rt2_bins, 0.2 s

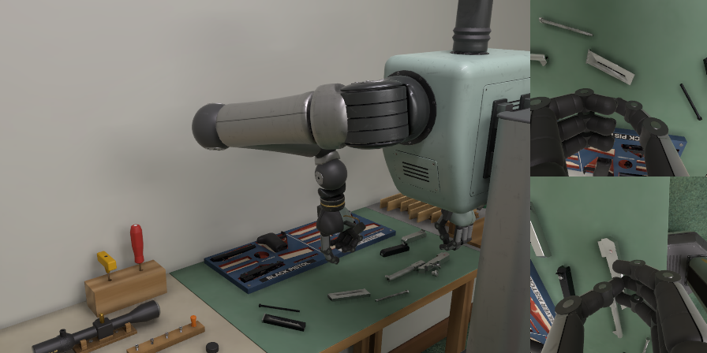R 260 -341 71, 22 -3 -97, -97 7 -22, 0, tips 0 -2 138, 23 2 141, 0 10 144, -23 1 141. L 335 35 115, 0 -13 -99, 3 99 -13, 0, tips 0 0 145, 23 -11 108, 0 -11 108, -23 -11 109. Base. Camera -517 913 739, 75 -58 -32, -61 -79 0

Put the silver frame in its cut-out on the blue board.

0 146 136 135 136 133 90 255 128 119 134 128 133 131 128 134 131 128 133 131 133 153 131 140 128 130 255 128 128 128 128 128 128 128 128 128 128 128 128 128 128 128
